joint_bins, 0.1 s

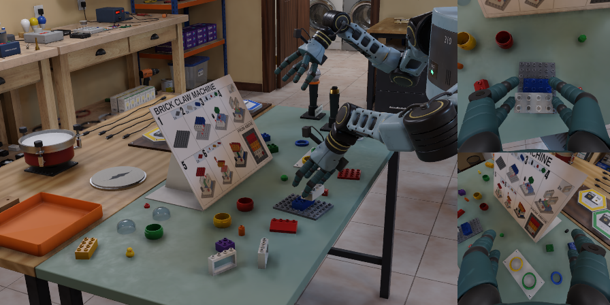R joints -17 50 38 134 -110 82 -90, 440 -361 259, 66 21 -72, 31 -95 0, 112, tips 19 -66 131, 19 66 131, -19 66 131, -19 -66 131. L joints 70 41 -97 118 -139 57 -38, 451 29 78, 42 -34 -84, -62 -78 0, 43, tips 19 30 131, 19 -30 131, -19 -37 132, -19 37 132. Torso joints 700. Base. Camera 685 1376 669, -2 -94 -35, -100 4 -4

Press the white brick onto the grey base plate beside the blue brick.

128 128 128 128 128 128 128 255 128 128 128 128 128 128 128 128 128 128 128 128 127 128 128 127 127 128 128 100 128 128 128 128 128 128 128 129 128 128 127 127 128 128 128 128
